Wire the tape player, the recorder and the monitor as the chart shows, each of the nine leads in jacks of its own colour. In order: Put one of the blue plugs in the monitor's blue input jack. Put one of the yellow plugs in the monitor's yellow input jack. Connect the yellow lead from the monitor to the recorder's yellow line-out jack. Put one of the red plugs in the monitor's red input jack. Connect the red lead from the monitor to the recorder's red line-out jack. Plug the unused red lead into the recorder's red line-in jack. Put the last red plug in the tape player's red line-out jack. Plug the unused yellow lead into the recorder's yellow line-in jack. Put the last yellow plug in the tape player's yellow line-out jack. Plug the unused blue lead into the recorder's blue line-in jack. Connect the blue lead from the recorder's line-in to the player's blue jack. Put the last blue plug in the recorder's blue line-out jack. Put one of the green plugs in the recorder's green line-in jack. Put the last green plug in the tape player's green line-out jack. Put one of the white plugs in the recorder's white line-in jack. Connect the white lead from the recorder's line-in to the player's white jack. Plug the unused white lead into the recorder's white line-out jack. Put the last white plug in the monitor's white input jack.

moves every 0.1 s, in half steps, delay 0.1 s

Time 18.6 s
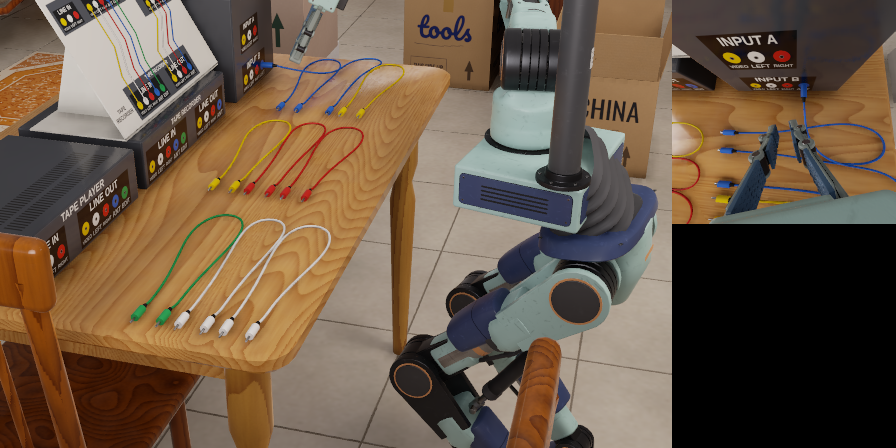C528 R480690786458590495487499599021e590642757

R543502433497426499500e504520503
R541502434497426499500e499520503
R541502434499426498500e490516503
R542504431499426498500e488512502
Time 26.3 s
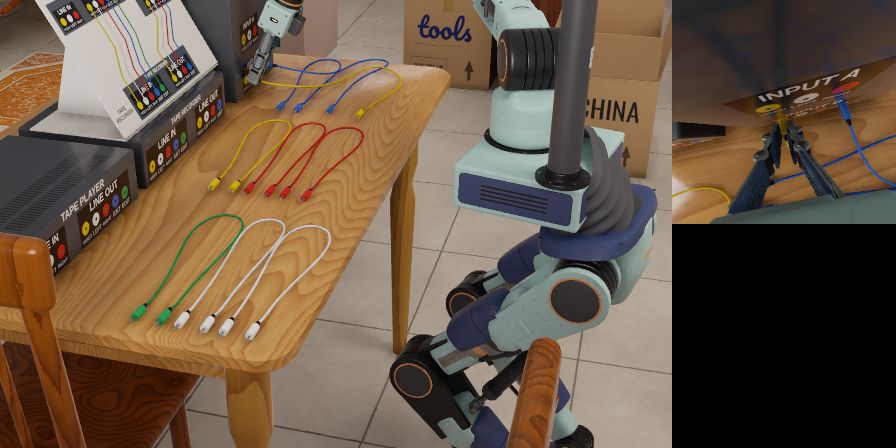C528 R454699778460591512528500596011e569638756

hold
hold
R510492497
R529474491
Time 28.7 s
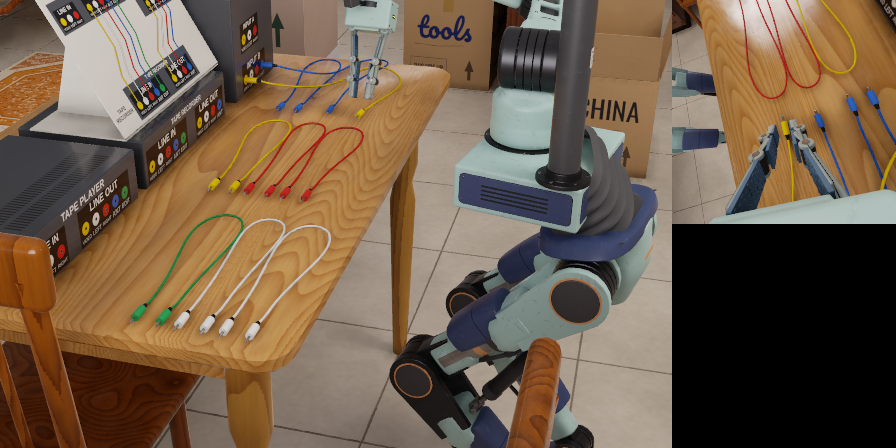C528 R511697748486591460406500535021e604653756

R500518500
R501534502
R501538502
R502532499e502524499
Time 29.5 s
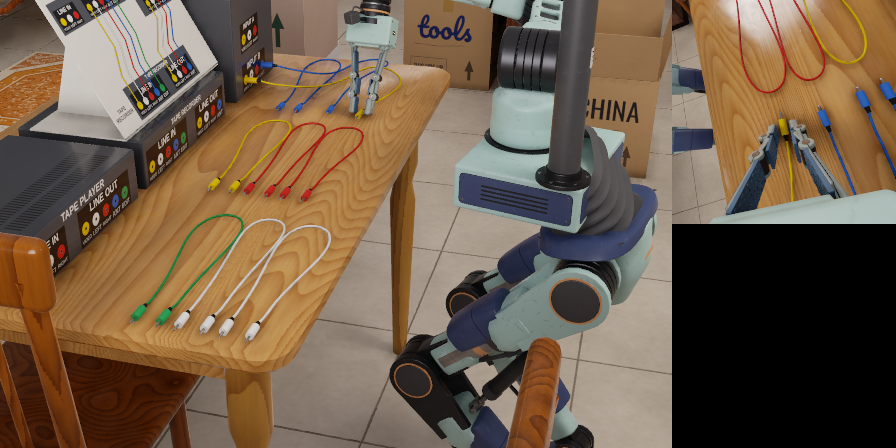C528 R511705748485591460406500535021e605658755

R500508500500500500490
R500508500500500500490
R498508501500500500490
R498506501500500500494
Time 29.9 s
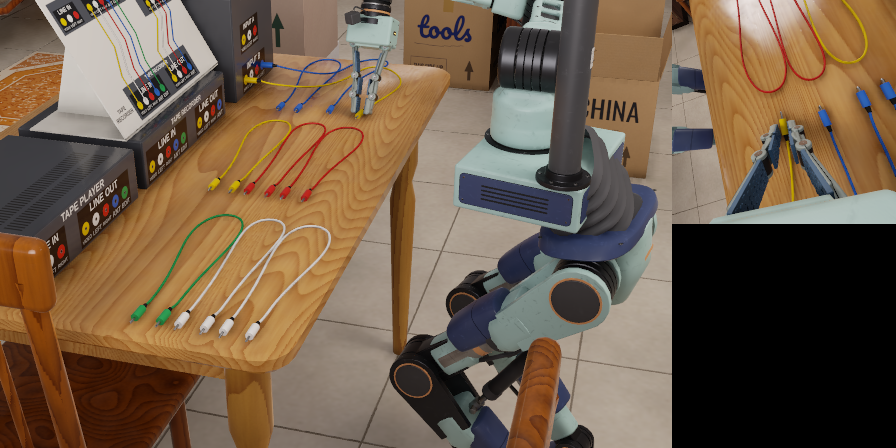C528 R512705748485591460406500535012e605658755

R498506501502500499494
R498506501502500499494
hold
hold
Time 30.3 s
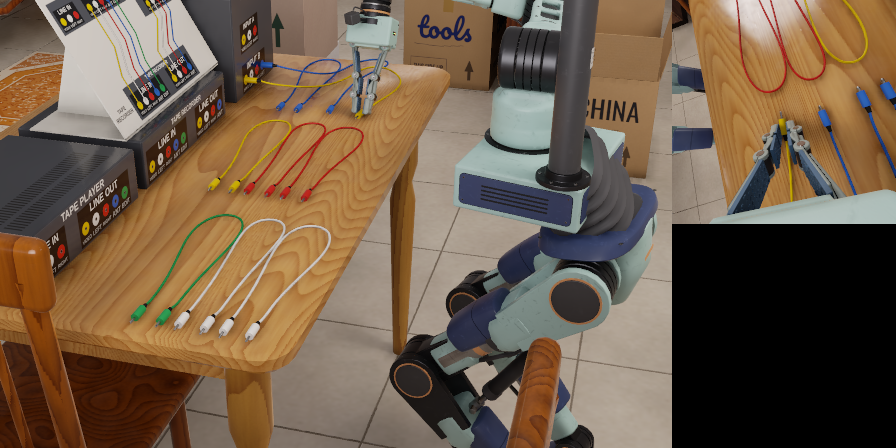C528 R511705748485591461406500534011e605658755

R498482501500502500500
R495456498500508500500
R482428487500520500500e500460500
R465420474500534500500e496456500
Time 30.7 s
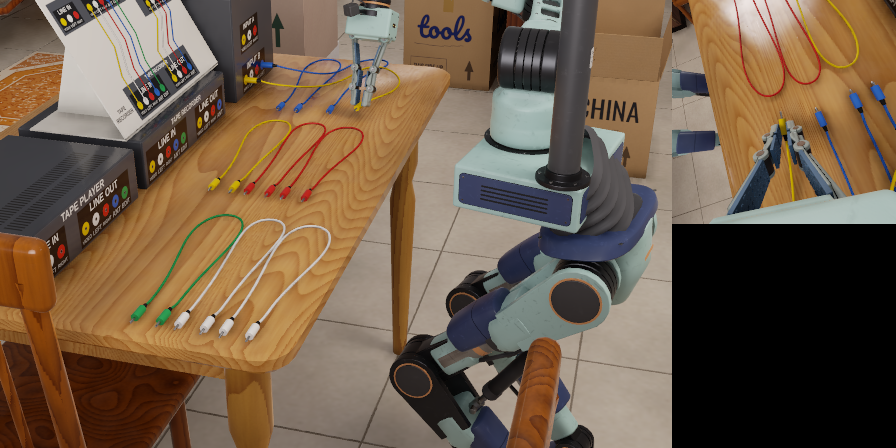C528 R511699748484591462408500539011e605655755

R439438456500548500500e491456500
R417462441498558501500e480460502
R407484435498562501500e470462503
R408496437499562503500e464456502
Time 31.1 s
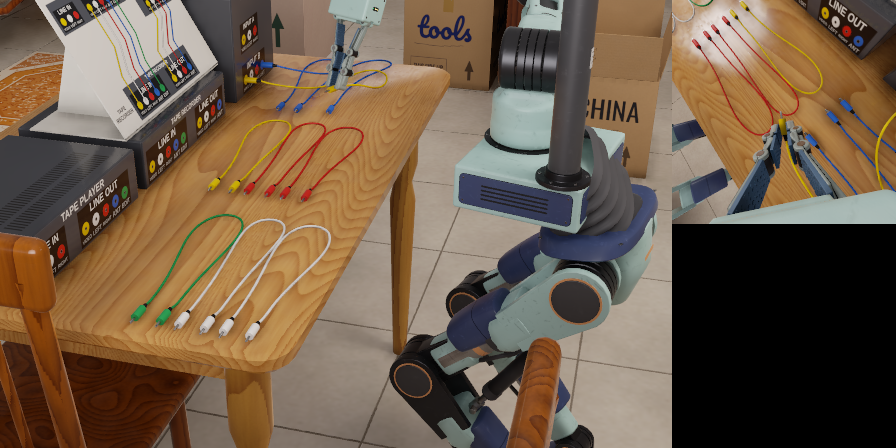C528 R494688736470591472432501574011e600643756

R409500436500564504500e453448499
R408502434499564503500e438438496
R405504436499564503500e416430489
R402506440499564503500e398428481
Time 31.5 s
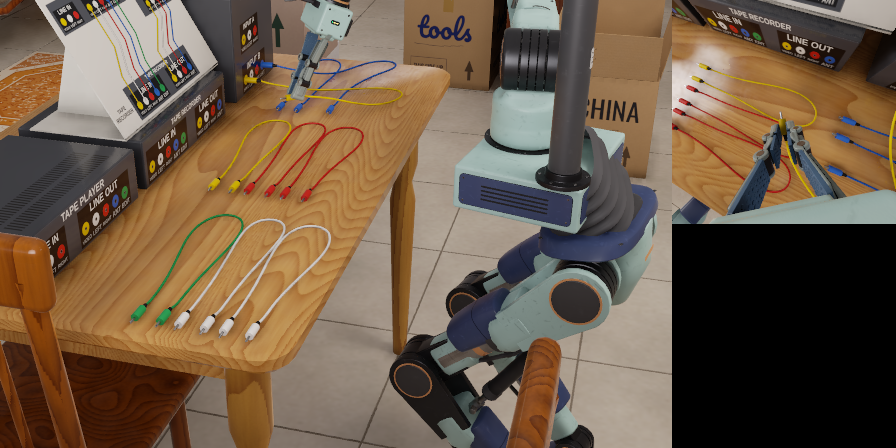C528 R474688722460591489474500596011e586629755

R397514447499562503500e380436473
R392524462499558503500e369454466
R397534480501550502500e378478465
R413536496502540503500e400498469
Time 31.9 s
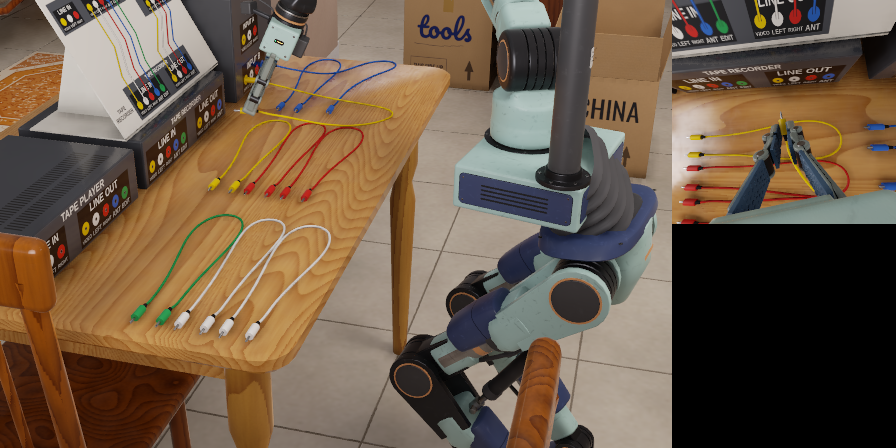C528 R452693714460591506516500599011e559619748

R439530506502526503500e434508480
R457522510501512502500
R475512509501504502500
R487506505
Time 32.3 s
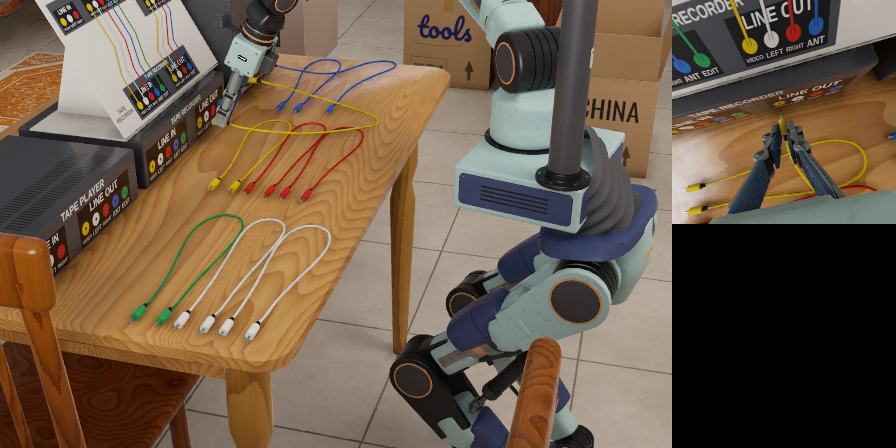C528 R443698715460591512528500596011e549621745

hold
R498500501
hold
hold
R494502506499498498500
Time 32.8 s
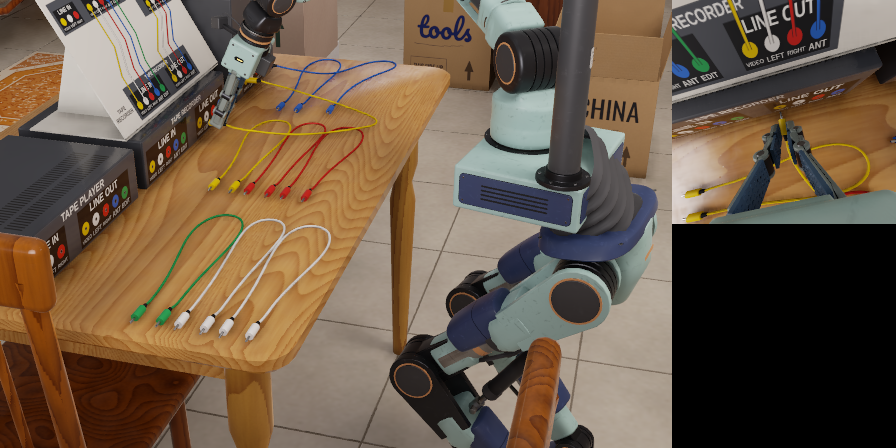C528 R442698715459590512528500596011e548621745

R489502509496496497500
R488502507
R490500503
R489502501
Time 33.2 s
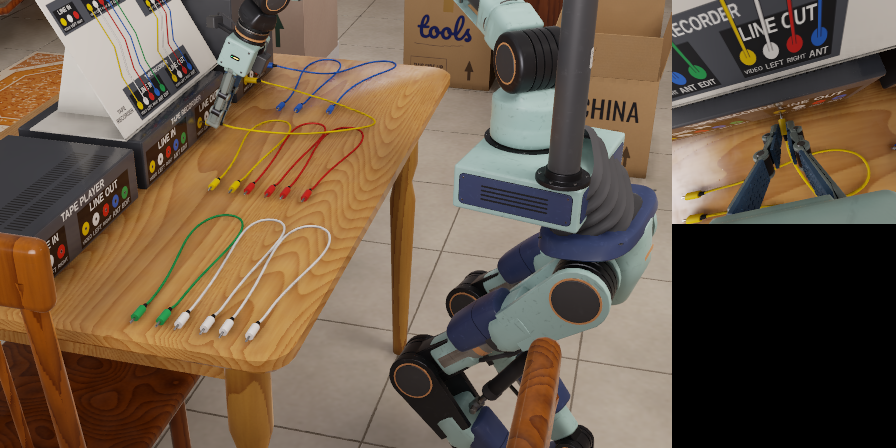C528 R440699716460591510526501597011e546623745

R489500504
hold
R495500503501500502500
hold
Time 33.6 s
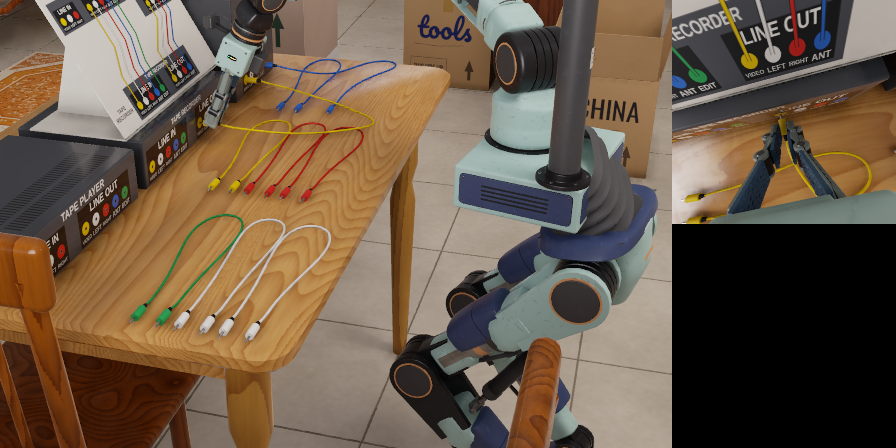C528 R438699717460591510526501597011e545623744

hold
R490500503
R484500504
R479502507
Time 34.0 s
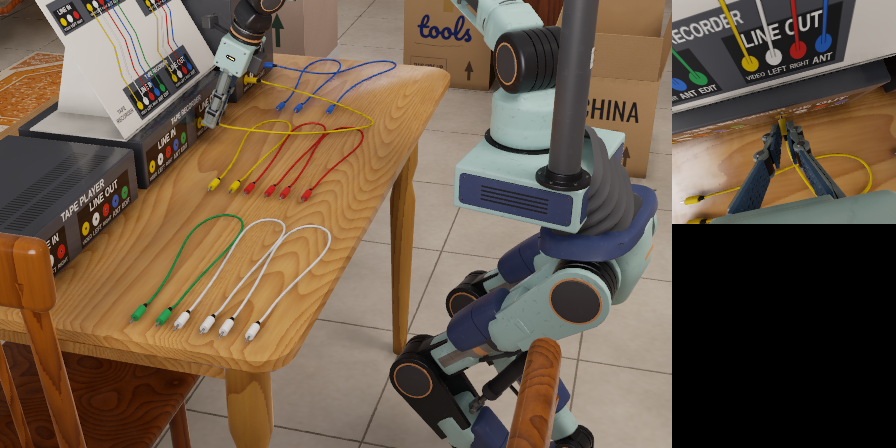C528 R438699717461592510526501597011e544623744

R476502506
hold
hold
R492500502e503508505
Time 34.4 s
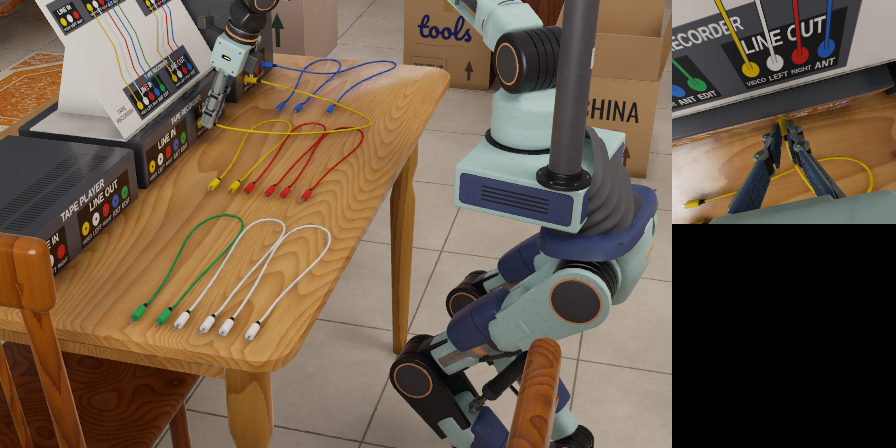C528 R436699717462592510526500597011e543623743

R498500501
R502500499
R503500498
hold
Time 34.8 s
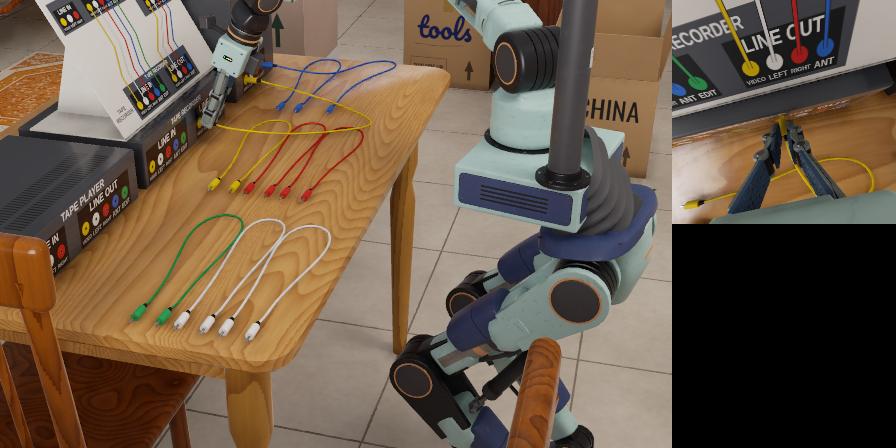C528 R436699717460591510526501597011e544624744

hold
R503498498500500500510
hold
hold
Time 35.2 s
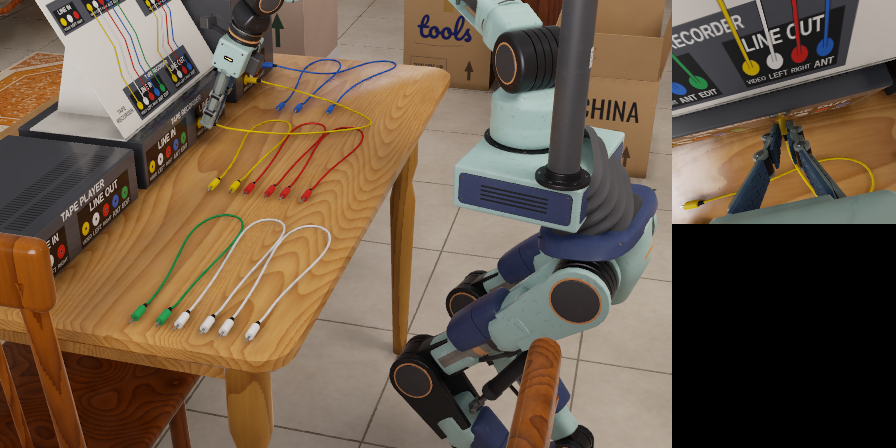C528 R437699717460591511526500597020e545624744

hold
R508492498
R522476490
R540464473500490500500
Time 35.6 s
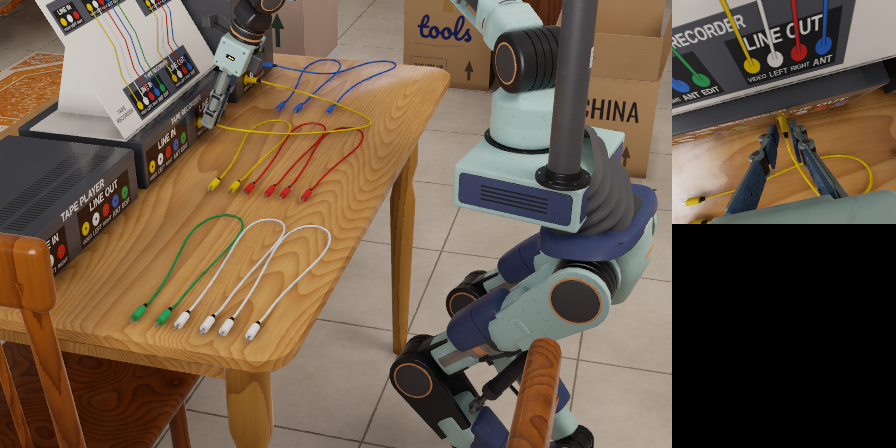C528 R439697716460591510526501597021e546622744

R556462448500474500500e543482511
R560472430499460498500e543496515
R555486421499446498500e535510517
R547496421500438500500e526524518
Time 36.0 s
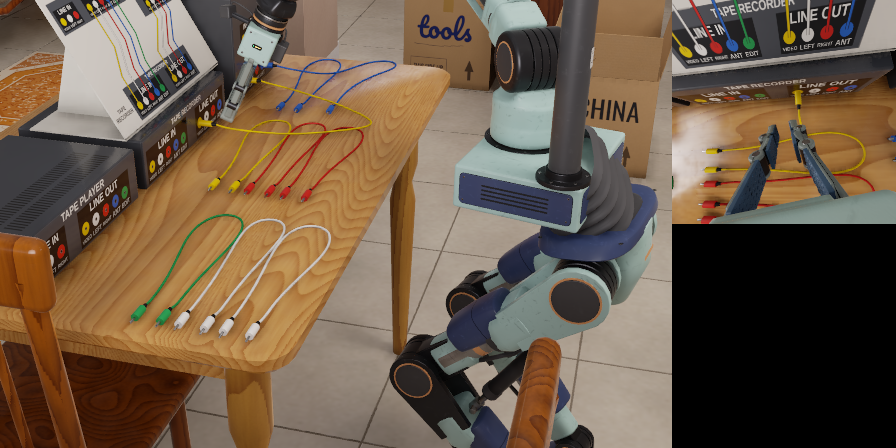C528 R451690703458591499498500600021e555620747

R544500423500436500500e514534517
R541500425499434498500e504540516
R538502428499434498500e496542514
R536502429499436498500e487542510
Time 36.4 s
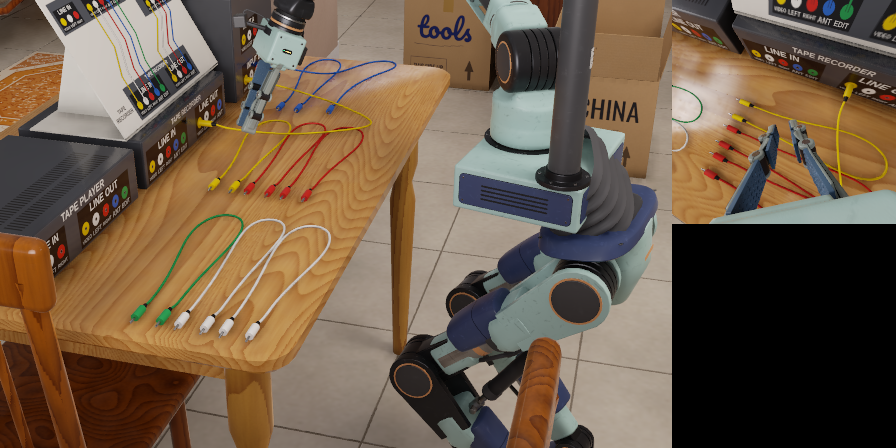C528 R459690688462591482458500591021e558625750

R535502428500436500500e478540505
R536502425500436500500e470536500
R539506421499436498500e460534495
R538512420499440498500e457534492
